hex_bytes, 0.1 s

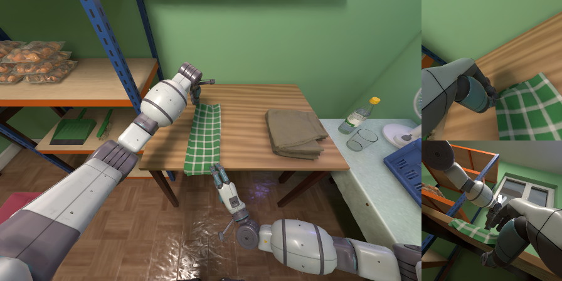R 20 627 295, -40 33 86, -14 -94 30, 71, tips 21 12 153, 30 103 154, 6 103 154. L -86 551 732, 0 100 0, 16 0 -99, 0, tips 20 -50 153, 31 -62 155, 5 -55 152. Base. Head 0 52. Camera 1385, 0 78 62, 100 0 0

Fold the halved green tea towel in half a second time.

8008008008008008006868008008008008008008008008008077FE7F8800800800FFF800800800800800800800800800800800800800800
